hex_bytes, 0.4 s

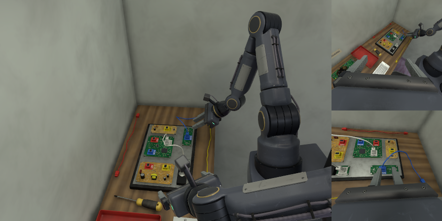R 89 882 1049, -70 68 23, 14 -18 97, 29. L 11 612 486, -23 61 76, 92 -13 38, 110. Base. Camera 1778, -3 61 79, 100 5 0

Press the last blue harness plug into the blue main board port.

8E2A5F6F679C4DF66FBCC7FD7FE7FC800800800000800800800
